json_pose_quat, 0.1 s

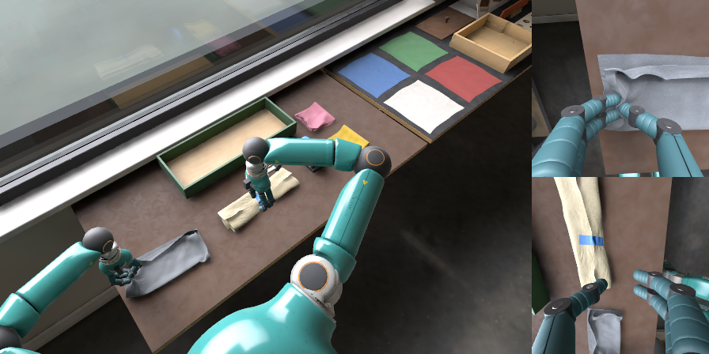R 433 -328 161, 0 1 -100, -100 0 0, 36, tips 0 -27 146, 12 26 147, -12 26 147. L 523 113 50, -1 -1 -100, -11 -99 1, 0, tips 0 6 142, 12 -7 145, -12 -7 144. Base. Camera -88 33 1119, 48 -36 -80, -62 -78 -2
{"right": {"position": [0.433, -0.328, 0.161], "rotation": [0.002, -0.709, 0.705, 0.002], "gripper": 0.036, "thumb": [0.000, -0.027, 0.146], "index": [0.012, 0.026, 0.147], "middle": [-0.012, 0.026, 0.147]}, "left": {"position": [0.523, 0.113, 0.050], "rotation": [0.005, 0.998, -0.056, -0.004], "gripper": 0.000, "thumb": [0.000, 0.006, 0.142], "index": [0.012, -0.007, 0.145], "middle": [-0.012, -0.007, 0.144]}, "base": [0.000, 0.000, 0.000]}

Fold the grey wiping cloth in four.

{"left": {"position": [0.522, 0.107, 0.061], "rotation": [0.005, 0.998, -0.056, -0.005], "thumb": [0.000, -0.002, 0.138], "index": [0.012, 0.000, 0.142], "middle": [-0.012, -0.001, 0.142]}}
